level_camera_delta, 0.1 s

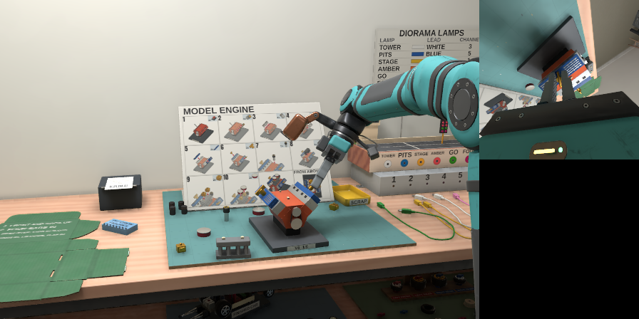R 186 339 1093, -51 82 -24, -9 -33 -94, 11. Camera 473, 0 24 97, 100 1 0

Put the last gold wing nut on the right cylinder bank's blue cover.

R498501499483518495489
